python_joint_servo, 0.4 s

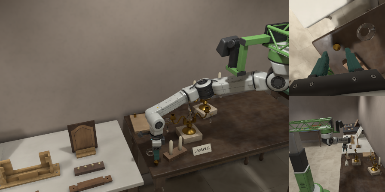R joints -44 72 -100 47 -97 71 21, 509 577 858, 0 0 -100, 95 -30 0, 46. Torso joints 515. Base. Camera -653 1020 1947, 83 -27 -49, -33 -94 -3
arm.servo_j([-0.769, 1.257, -1.741, 0.820, -1.695, 1.238, 0.368])
arm.gripper.move(0.046)
torso.move(0.515)
base.move(0.000, 0.000, 0.000)

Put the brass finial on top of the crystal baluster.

arm.servo_j([-0.786, 1.222, -1.744, 0.773, -1.703, 1.198, 0.344])
arm.gripper.move(0.043)
